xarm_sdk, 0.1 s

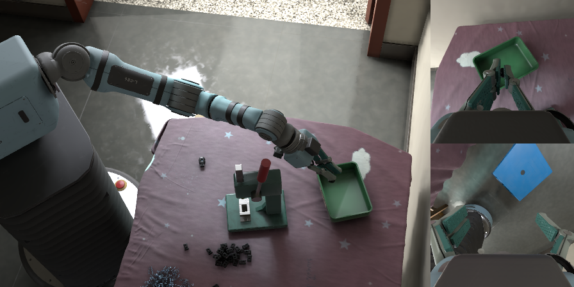R 521 -387 153, 0 0 -100, 0 -100 0, 120. L 529 641 100, 51 43 -74, 65 -76 0, 6. Camera 1072 126 1524, -48 19 -86, 52 85 -10
right.set_servo_cartesian([521.5, -387.2, 153.4, -180.0, 0.0, 0.0])
right.set_gripper_position(850)
left.set_servo_cartesian([529.4, 640.9, 100.0, 179.9, -41.9, 40.5])
left.set_gripper_position(42)

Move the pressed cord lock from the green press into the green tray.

right.set_servo_cartesian([521.5, -387.1, 153.1, -180.0, 0.0, 0.0])
left.set_servo_cartesian([531.6, 642.6, 78.8, 179.9, -41.9, 40.5])
left.set_gripper_position(2)
